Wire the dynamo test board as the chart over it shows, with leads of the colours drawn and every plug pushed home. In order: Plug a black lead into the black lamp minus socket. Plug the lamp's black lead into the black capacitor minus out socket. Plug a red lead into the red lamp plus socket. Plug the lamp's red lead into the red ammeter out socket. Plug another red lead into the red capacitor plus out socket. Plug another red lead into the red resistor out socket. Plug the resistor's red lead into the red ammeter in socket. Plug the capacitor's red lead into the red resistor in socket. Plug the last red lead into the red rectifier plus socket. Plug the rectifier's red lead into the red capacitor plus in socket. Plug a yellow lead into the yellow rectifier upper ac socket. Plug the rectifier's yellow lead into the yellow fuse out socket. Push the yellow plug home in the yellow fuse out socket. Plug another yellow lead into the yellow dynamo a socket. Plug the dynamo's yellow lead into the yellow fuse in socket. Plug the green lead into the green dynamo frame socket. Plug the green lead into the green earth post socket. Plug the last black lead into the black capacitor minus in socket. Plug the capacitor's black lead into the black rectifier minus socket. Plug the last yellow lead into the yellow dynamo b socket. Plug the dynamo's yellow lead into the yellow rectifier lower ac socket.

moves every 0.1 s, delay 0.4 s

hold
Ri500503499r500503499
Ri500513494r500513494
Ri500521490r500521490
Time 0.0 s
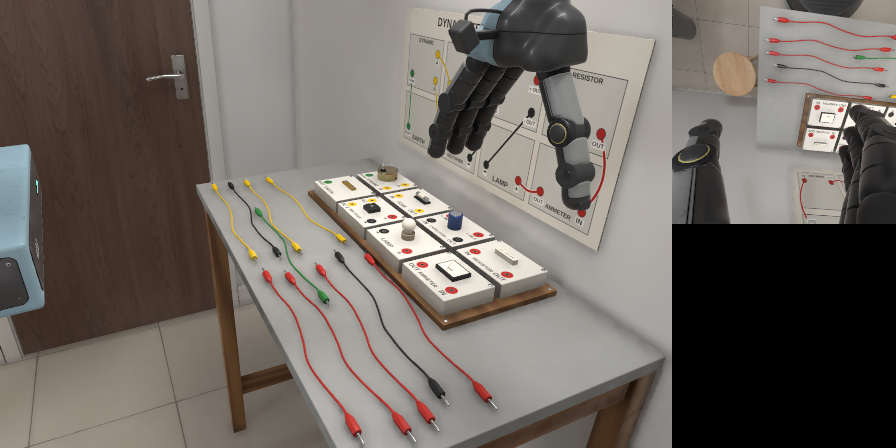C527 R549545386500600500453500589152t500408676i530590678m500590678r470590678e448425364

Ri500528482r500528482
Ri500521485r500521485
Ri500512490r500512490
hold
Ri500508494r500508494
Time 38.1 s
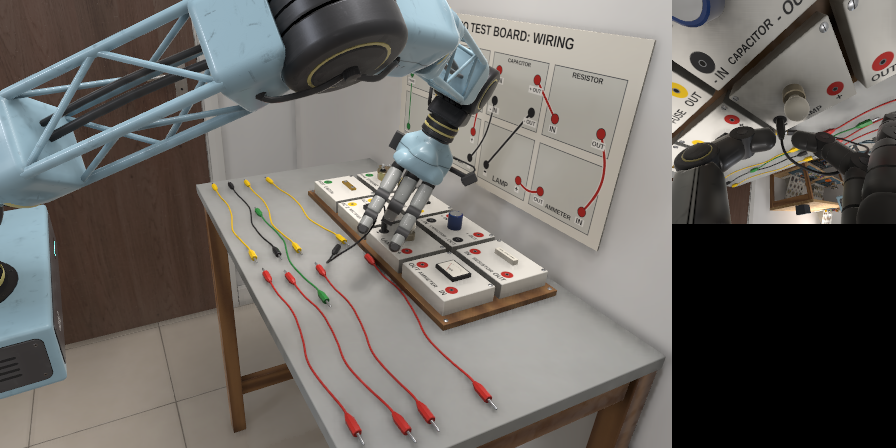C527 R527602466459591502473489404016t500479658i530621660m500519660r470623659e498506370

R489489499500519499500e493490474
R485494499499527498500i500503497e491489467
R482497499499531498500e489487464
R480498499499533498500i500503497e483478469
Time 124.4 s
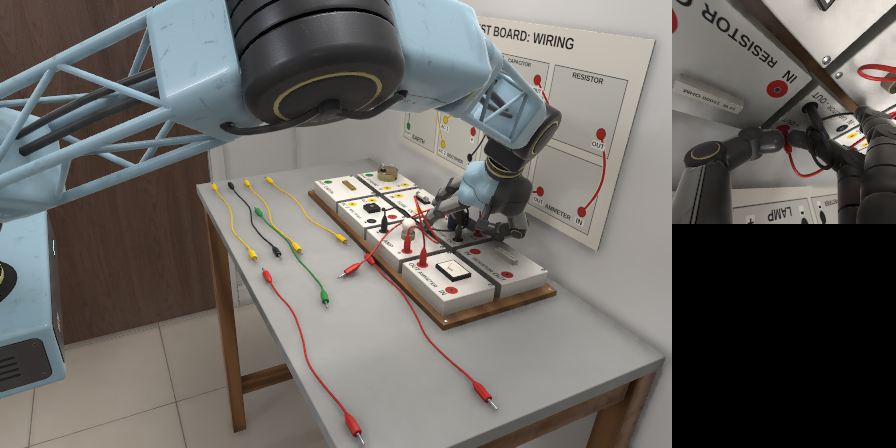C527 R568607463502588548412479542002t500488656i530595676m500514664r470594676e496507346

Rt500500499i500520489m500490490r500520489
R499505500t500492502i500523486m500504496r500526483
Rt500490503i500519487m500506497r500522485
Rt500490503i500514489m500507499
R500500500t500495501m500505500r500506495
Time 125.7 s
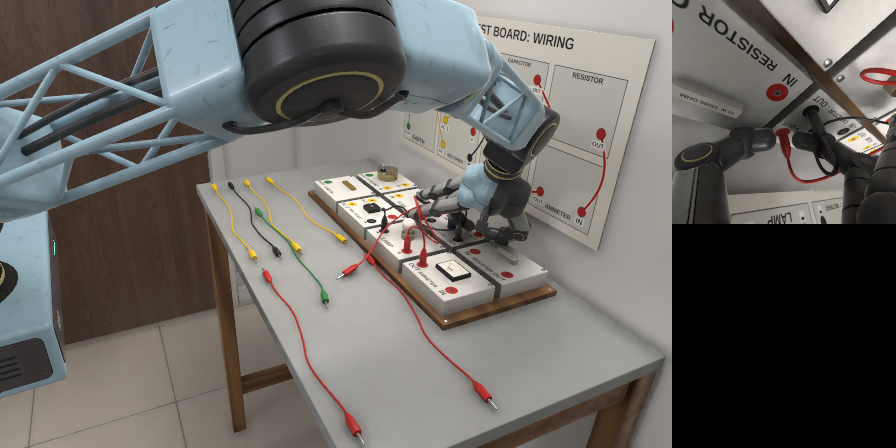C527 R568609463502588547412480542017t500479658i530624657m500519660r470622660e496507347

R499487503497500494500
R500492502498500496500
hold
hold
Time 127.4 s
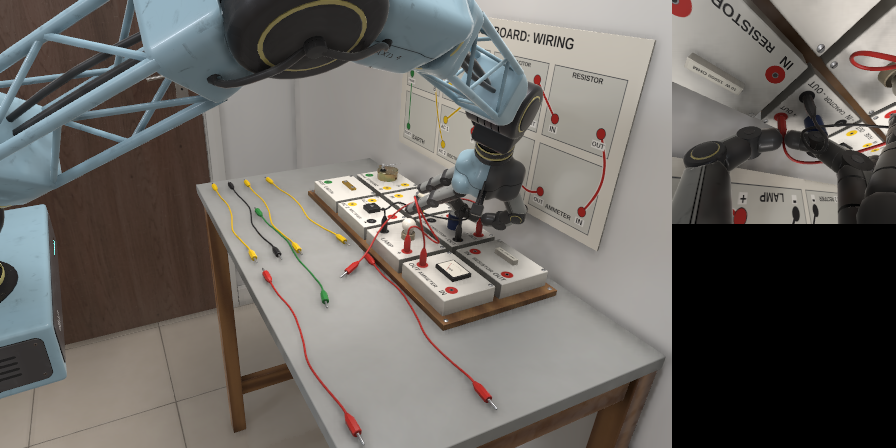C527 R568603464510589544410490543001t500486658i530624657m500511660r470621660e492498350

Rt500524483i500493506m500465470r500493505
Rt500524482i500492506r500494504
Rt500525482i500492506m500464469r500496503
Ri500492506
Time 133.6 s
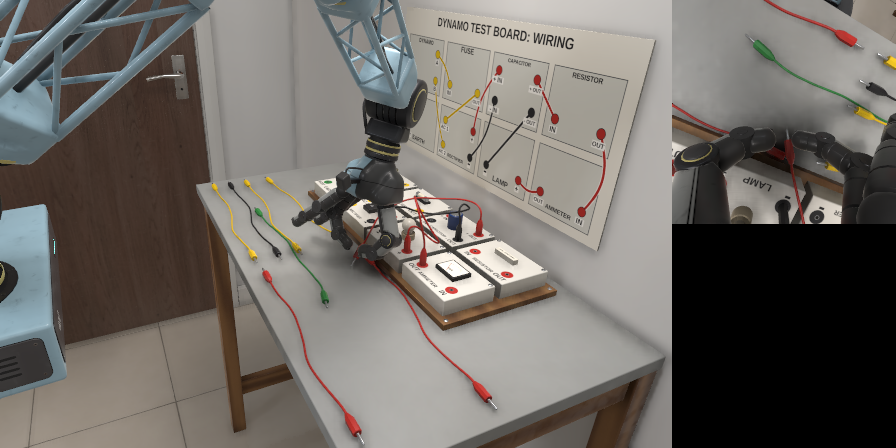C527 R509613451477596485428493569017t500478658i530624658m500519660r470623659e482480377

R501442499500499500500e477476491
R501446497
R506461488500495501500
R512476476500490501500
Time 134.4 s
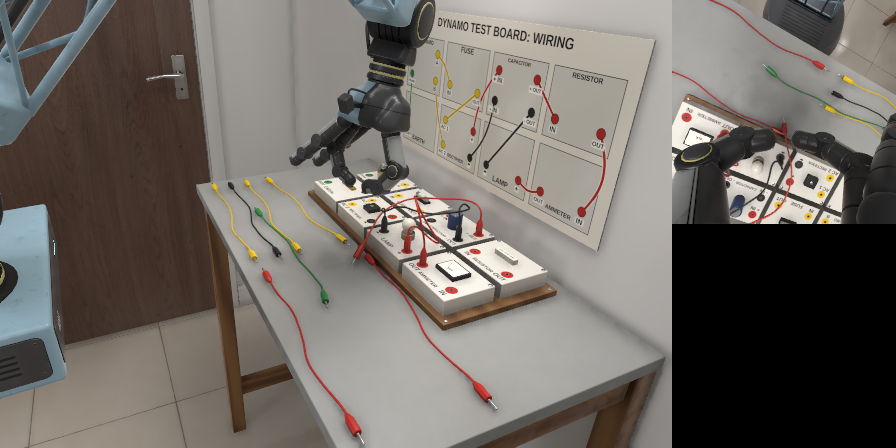C527 R510580449478597485425493566017t500478658i530624658m500519660r470623659e468465370

R528522445500477500500
R525530449499478500500
R524536450499478499500
R525537451500478499500
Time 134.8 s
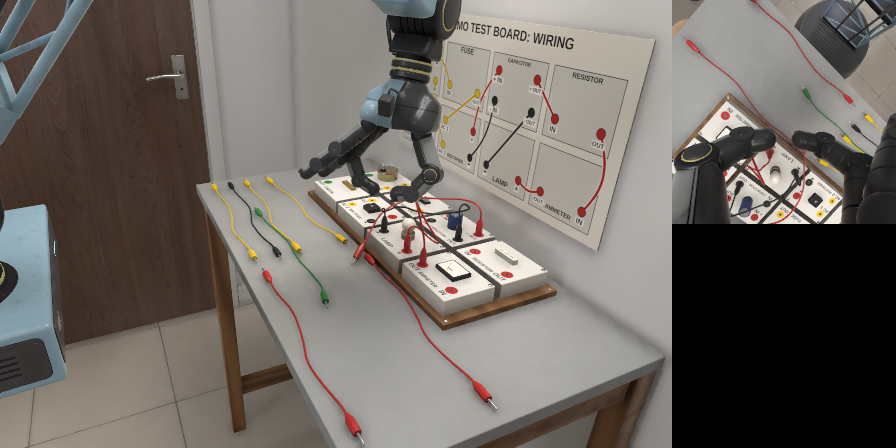C527 R521577428483596479409493540017t500478658i530624658m500519660r470623659e467464359

R524537451500479500500
R524537451500480499500e508520470
R522534455500481499500e506519470
R519530461500483499500
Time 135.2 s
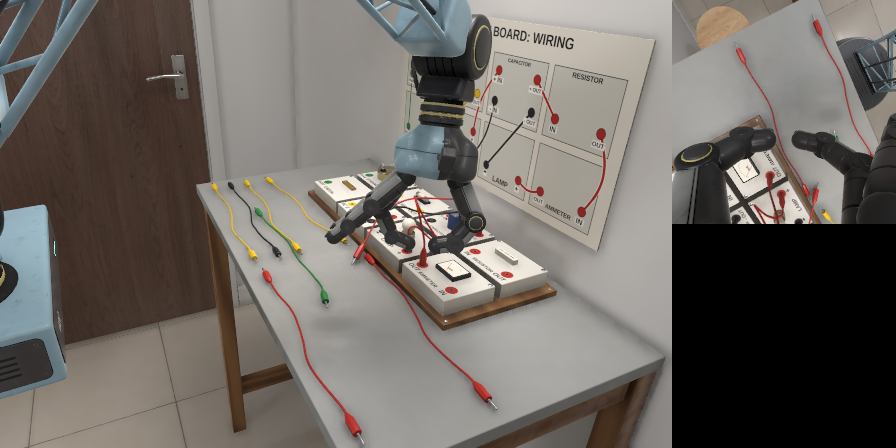C527 R533589405491596475401493507017t500478658i530624658m500519660r470623659e470470346

R513524474500488499500
R507519486500493499500
R503510495
hold
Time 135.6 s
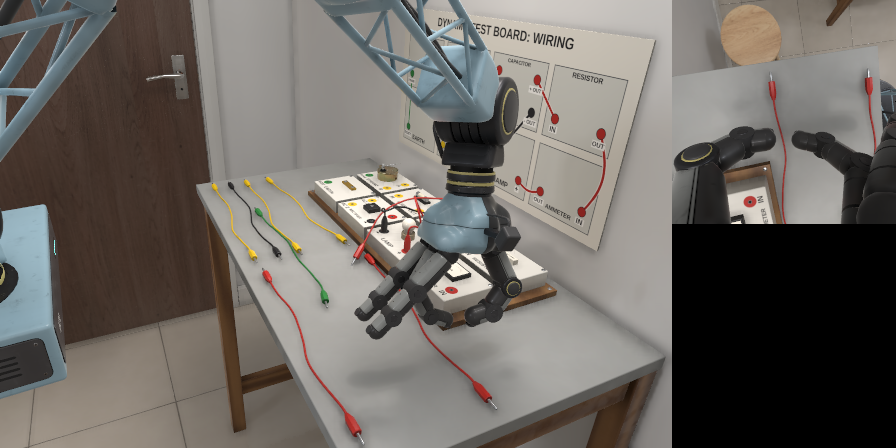C527 R543605384499596474403492477017t500478658i530624658m500519660r470623659e473478333

hold
hold
R502506495
R503512490
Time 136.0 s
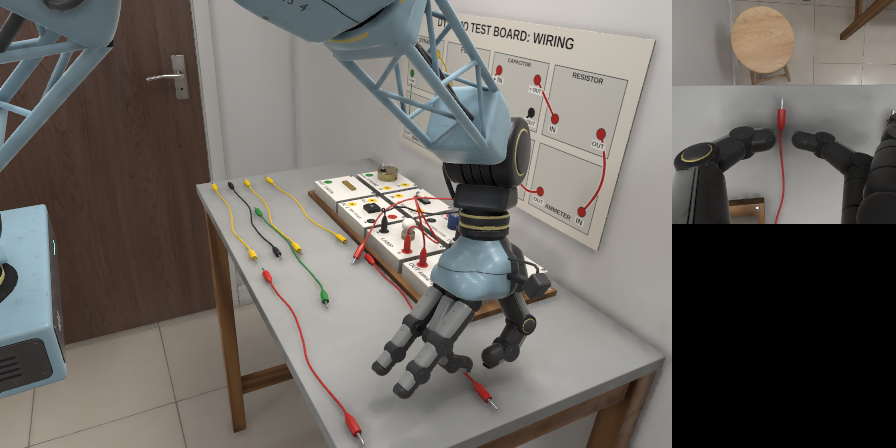C527 R547613376502597474407493465017t500478658i530624658m500519660r470623659e475483328

R503514490
R502513494
R500511498
R500509500
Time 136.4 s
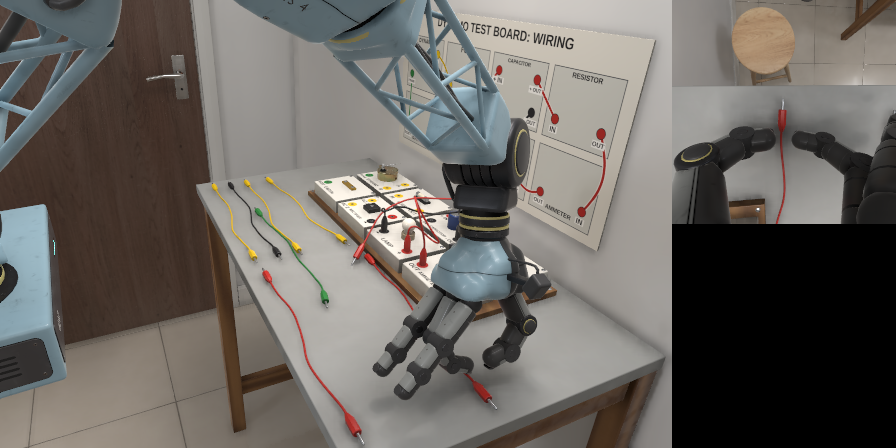C527 R548614376503596474407493465017t500478658i530624658m500519660r470623659e475483328

R500505500
R500502500
hold
hold
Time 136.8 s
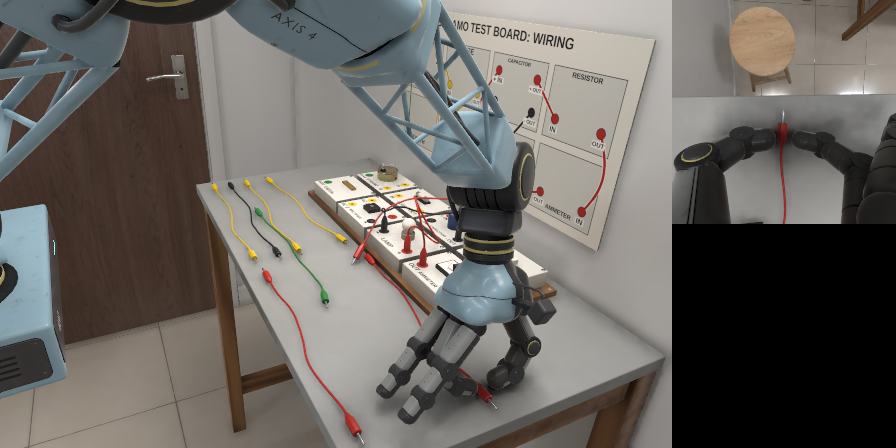C527 R549619373503596474407493465017t500478658i530624658m500519660r470623659e477486327

R500499500t500503500m500497500r500502498
R500498500t500504500m500495500
Rt500504500m500495500
Rt500504500m500495500
Rt500503500m500495500
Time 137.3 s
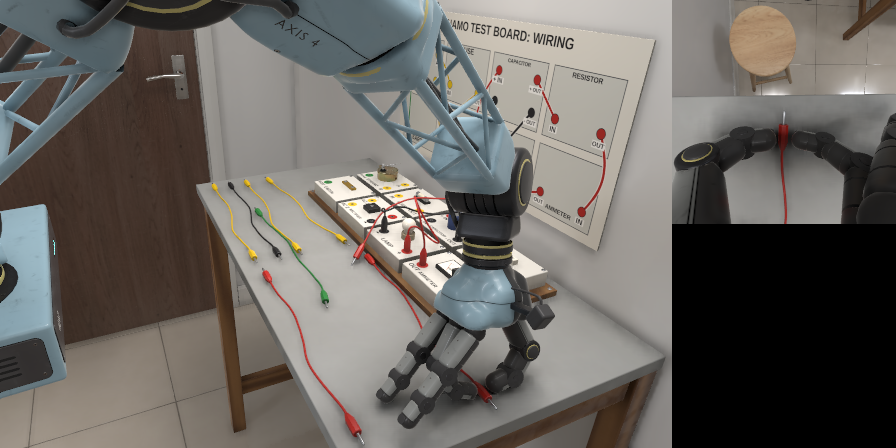C527 R549621373503596474407493465017t500479657i530624658m500519660r470623659e477487327

Rt500503500m500495500
Rt500504500m500495500
R499498500t500502498i500499500m500495497r500502498
R499488500i500498502r500499500
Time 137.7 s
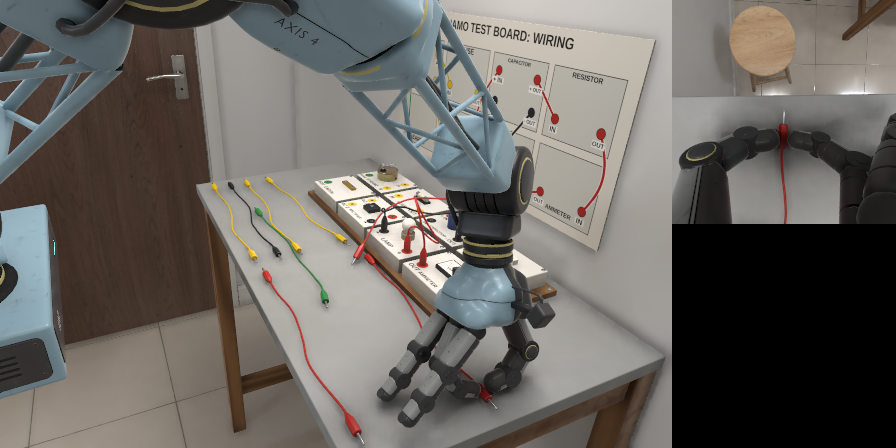C527 R549620373503596474407493465008t500483657i530624658m500514660r470622660e477486327

R499477499t500504498i500497503m500493496r500499501
R493474497501499500500t500505498i500498502r500499501
R485479494502497501500i500496503m500493497r500499501e480485487
R471485487504494502500t500506497i500493505m500492496r500495504
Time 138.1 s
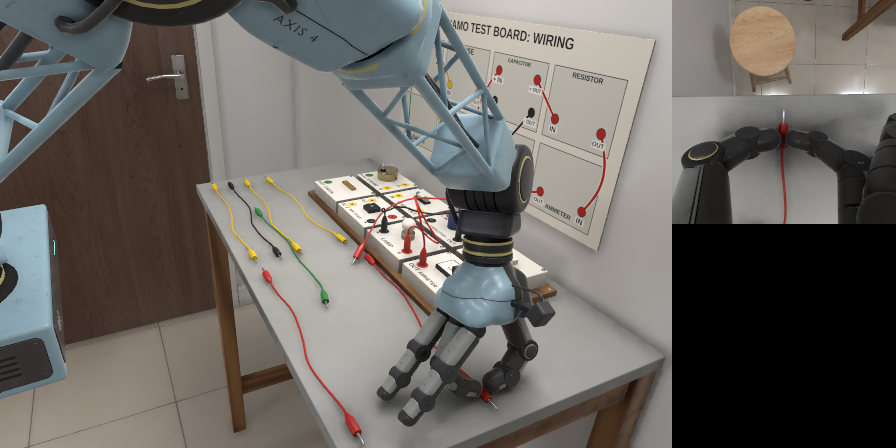C527 R548619373503596474407493465004t500484658i530622659m500511661r470621660e477486327

R459489482506491503500i500492506m500491495r500493506
R453491480506490503500i500495504r500492506
R454493480506489504500t500507496i500499501m500489494
R455494480507489505500r500496503
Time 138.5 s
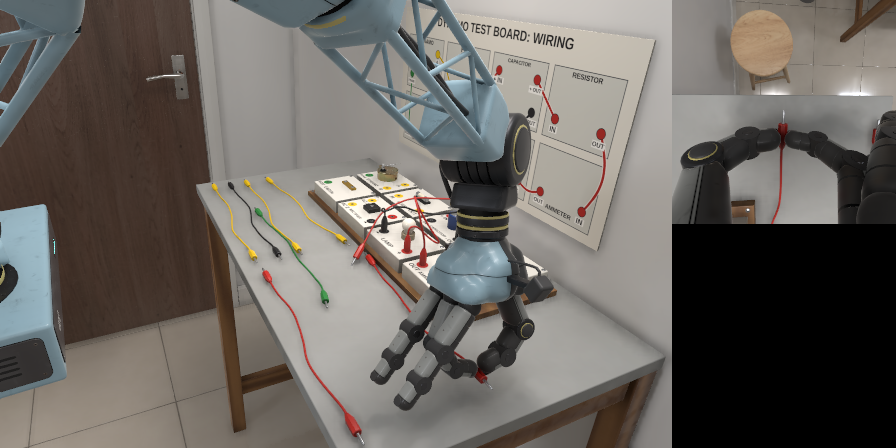C527 R544609371503597476408493462003t500484658i530617663m500511660r470618663e470480325

R455494480507490505500t500508495m500488493r500498501e458486476
R455494480506491504500m500487493e458487479
R456494481505490505500t500509495i500501499r500501499e459492478
R457494481505490505500t500510494m500486492e459496477
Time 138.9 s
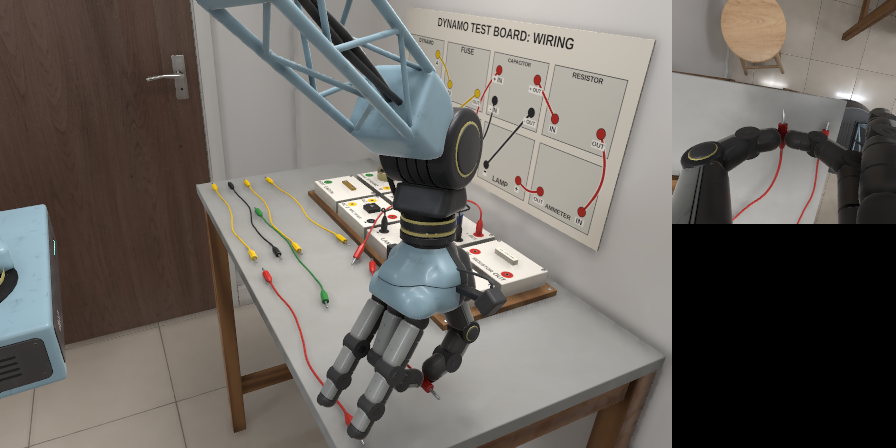C527 R524606363502599485415494447003t500484658i530609669m500511660r470611669e453471313

R459495482505491506500m500485491
R463495486505491506500
R473495493505491505500t500511493i500503498m500484490r500504497
R489495506505491505500
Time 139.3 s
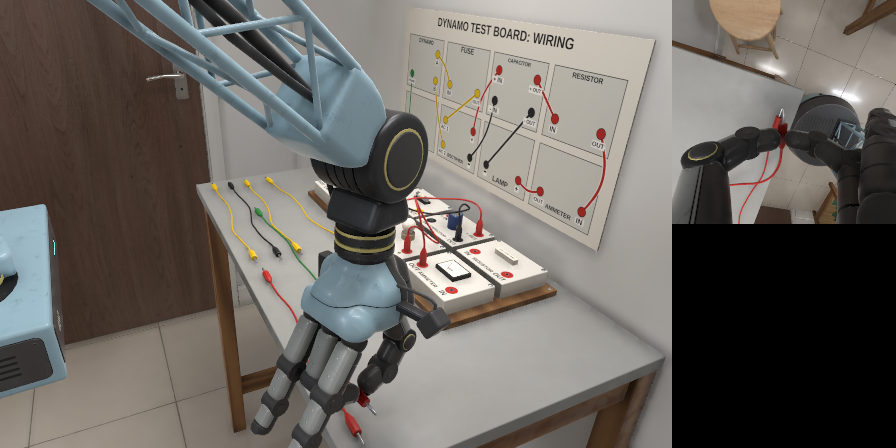C527 R505603354498600492425494434003t500484659i530608670m500511661r470605672e435465304

R506495521504491506500i500502498m500484491r500503498
R523494535504490507500
R530494544504489507500t500509495i500501499m500487493
R532494547504488507500t500506496m500492495r500503498
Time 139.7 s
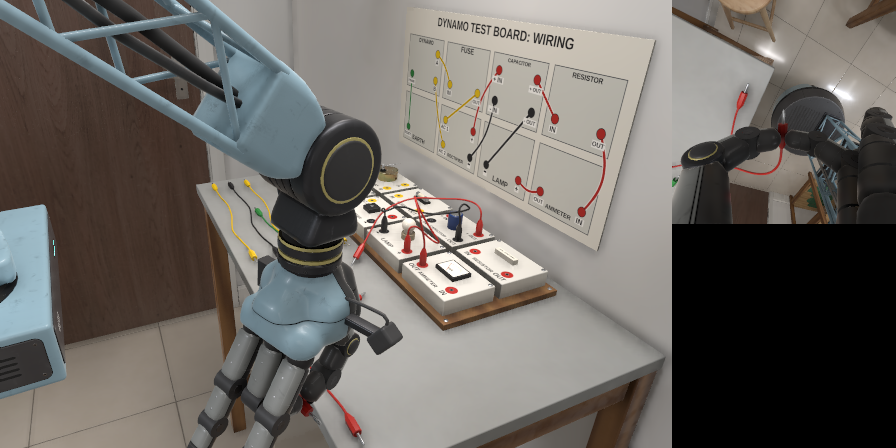C527 R491601349492600499435494424003t500484659i530606671m500511661r470605672e420465295

R533493548504488507500
R533493548504488507500
R532494547504488507500r500503498
R532494547504489507500m500491495
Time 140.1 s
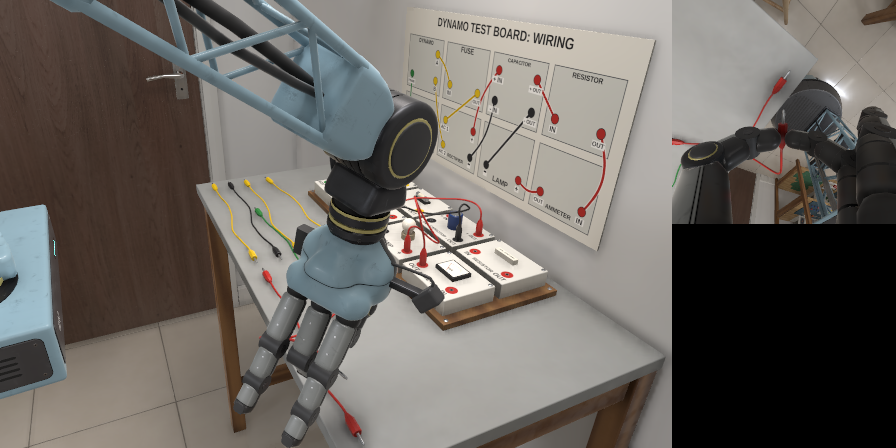C527 R500598365482598503448493415003t500484659i530603674m500511661r470605672e434473294

R532494548503489507500m500492496
R532494548502488507500
R532494547502488507500t500507496m500490495
R528498541502490506500t500508495m500488493
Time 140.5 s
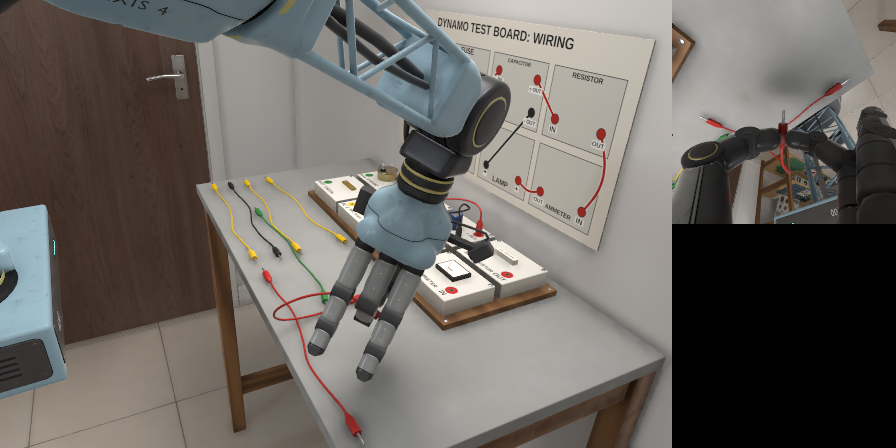C527 R514595386471596504466493406003t500484658i530603674m500511661r470604673e458484302

R522506533501492504500t500509495m500486492
R514519522501495503500t500510494m500485491
R507535511t500511493m500483489
R502540502500499500500
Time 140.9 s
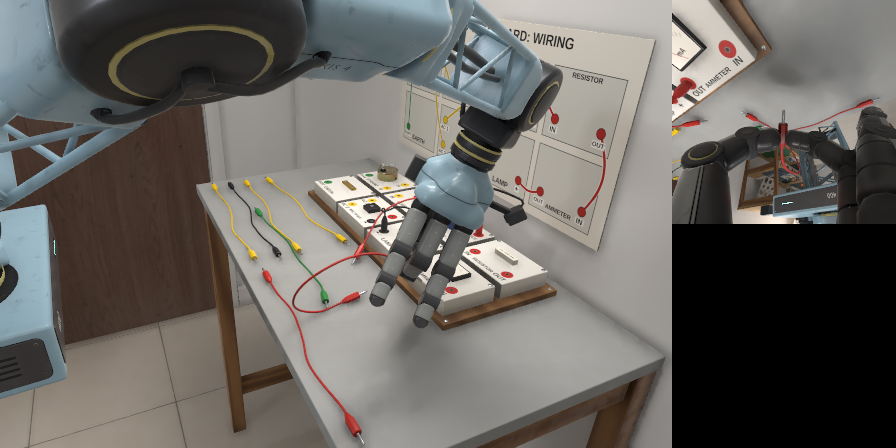C527 R527592407459591501483494402003t500484658i530603674m500511661r470605672e480497319

R499534499m500483490
R499522500
hold
R500501500t500510494m500485491
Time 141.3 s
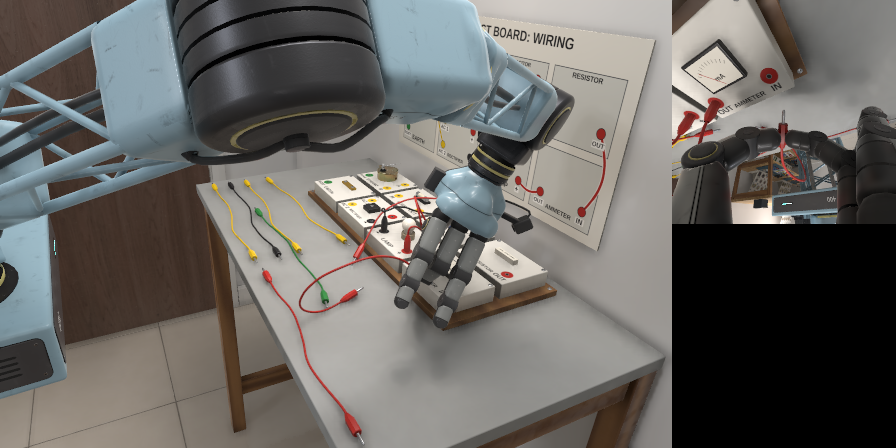C527 R533603415455589499490494401003t500484658i530603674m500511661r470605672e491508330

Rt500507496m500490494
R500500500t500506496m500492495
hold
R502498499
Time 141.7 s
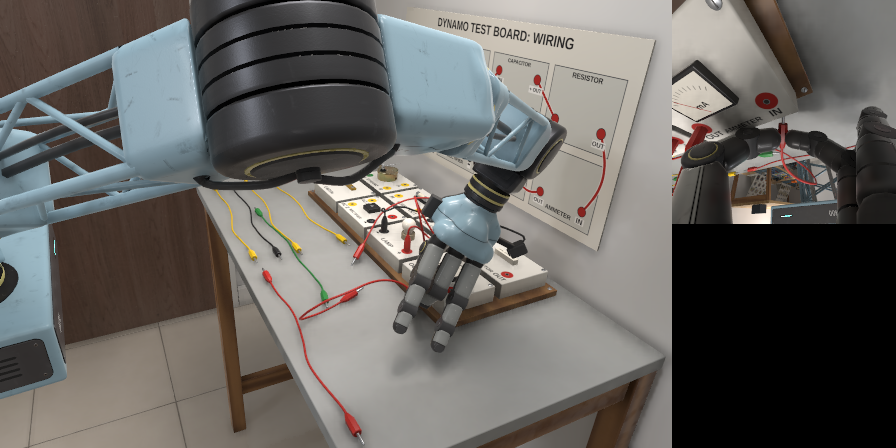C527 R533611415456590499491494401003t500484658i530603674m500511661r470605672e494513330

R507495499
R509492499500500499500
R508491499500500497500
R508490499500500497500
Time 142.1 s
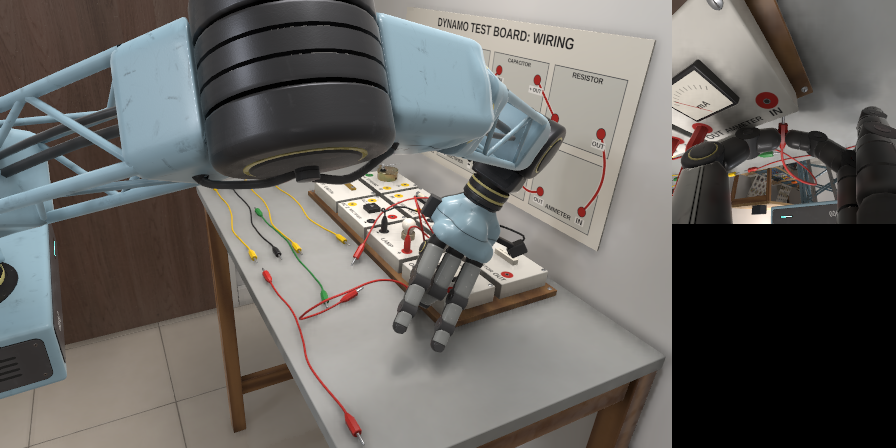C527 R533611415456590499490494401003t500484658i530603674m500511661r470605672e493513330

R510491499500500497500
R510493500499500496500
R509495499499500496500
R508497499500500497500
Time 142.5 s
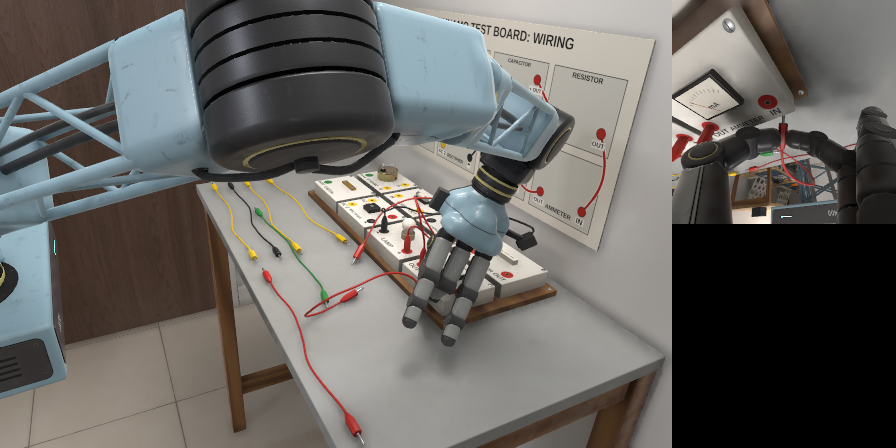C527 R536607414458591499490494401003t500484658i530603674m500511661r470605672e493511331

R507499499500500498500
R504498499
R502496500
R501490500
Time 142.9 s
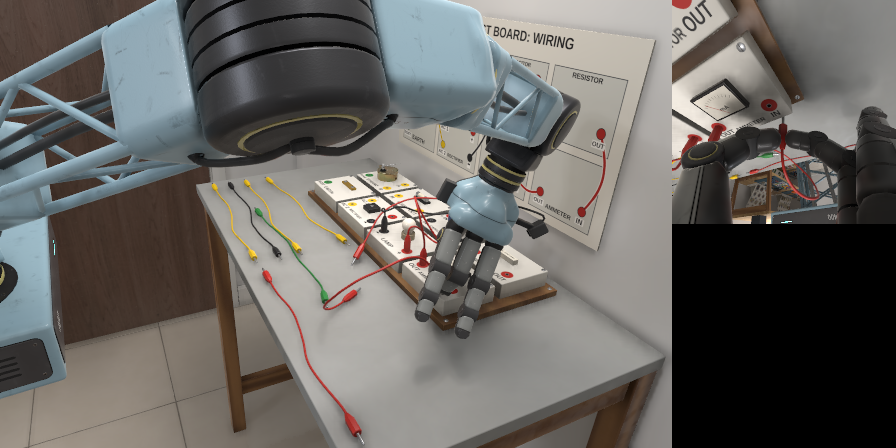C527 R540605414463593498490494401003t500484658i530603674m500511661r470605672e492509332

R500480500
R499467500
R499455500
R502453501500501500500
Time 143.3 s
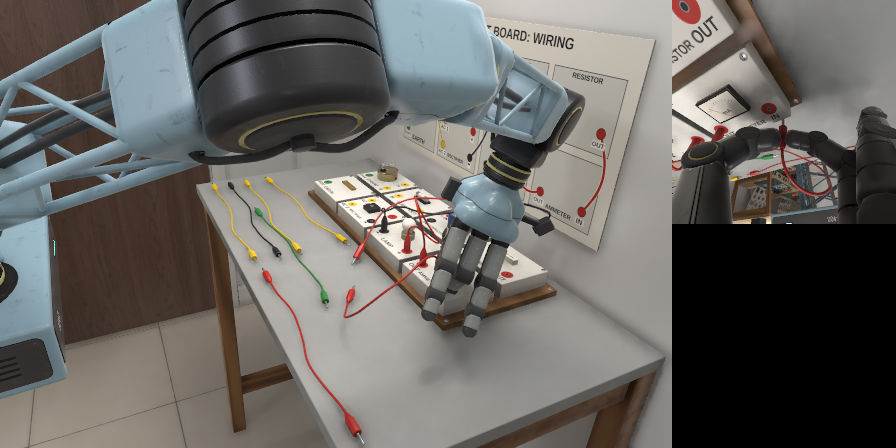C527 R542603413464593498490494401003t500484658i530603674m500511661r470605672e492508332

R504460502500503500500m500490494
R512476505500509500500t500507496m500488493
R522494509501517500500t500508495m500486492
R531509512502525500500t500509495m500485491
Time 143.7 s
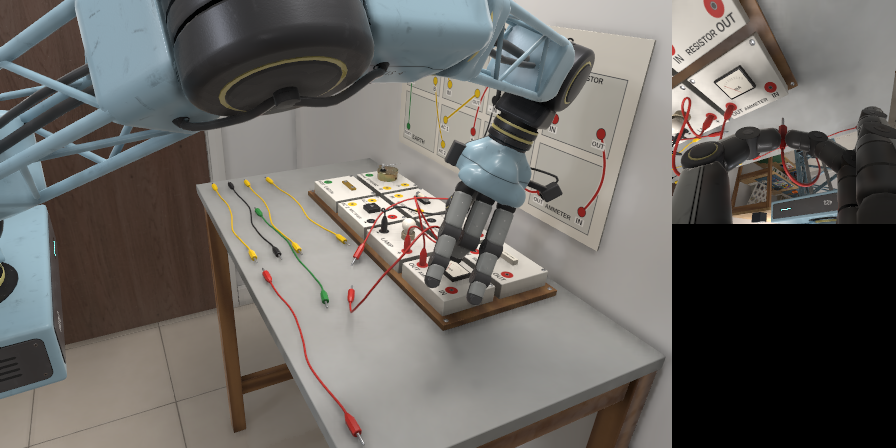C527 R542588413464593498490494401003t500484658i530603674m500511661r470605672e489502332

R536519514502529500500t500510494m500483490
R538523516502531499500m500483489
R540524516502532498500t500511493
R536524514501530498500
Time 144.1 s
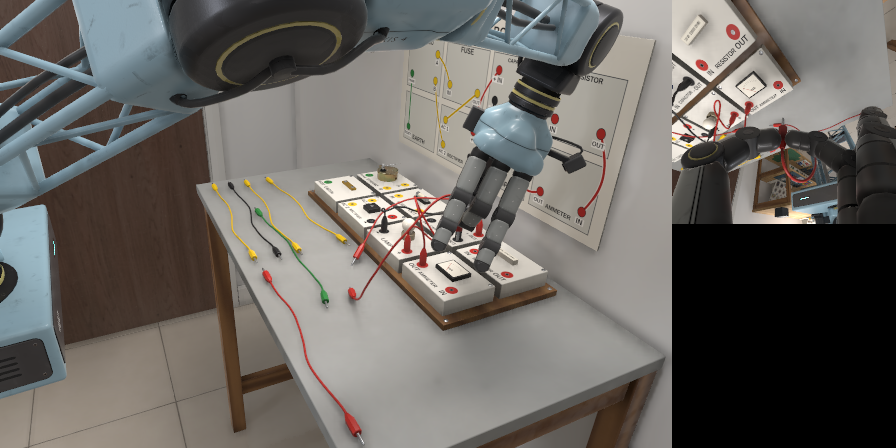C527 R549580417465594506471495404003t500484658i530603674m500511661r470605672e488498335

R530523512501525498500
R521523509501518498500
R510522504501509498500
R502518502
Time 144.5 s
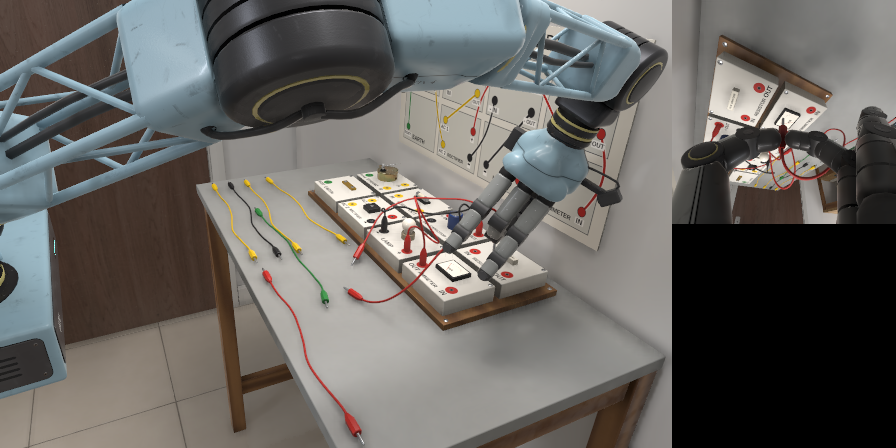C527 R564588423471593521436497424003t500484658i530603674m500511661r470605672e493506338

R500509501t500509495m500484491
Rt500506497m500489494
Rm500491495
hold
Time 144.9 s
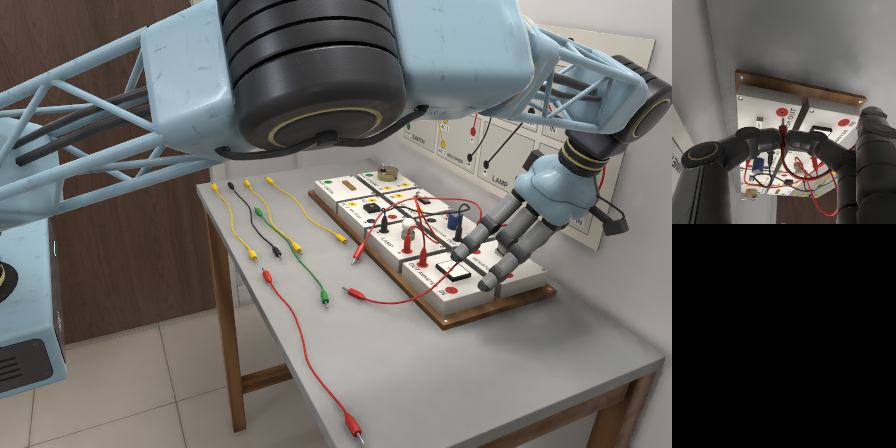C527 R573599427479593529417499444003t500484658i530603674m500511661r470605672e496511340

hold
hold
hold
hold
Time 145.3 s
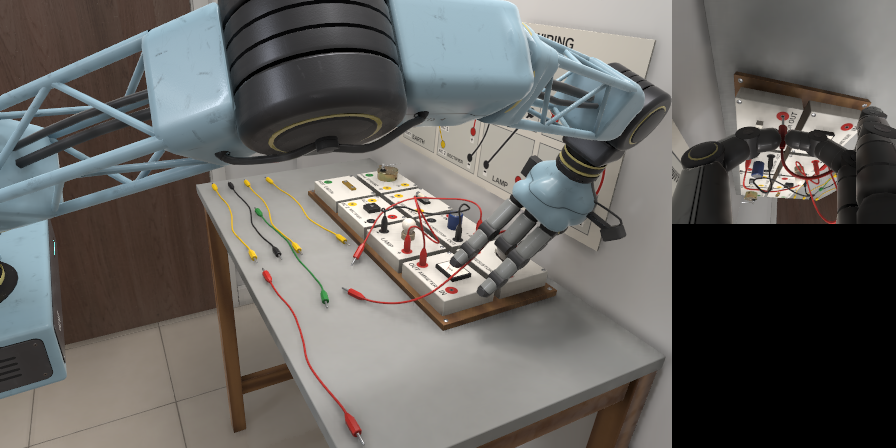C527 R574600427479593529417499444003t500484658i530603674m500511661r470605672e496511340

hold
hold
hold
R500503500503500501500i500506496m500489494r500503498
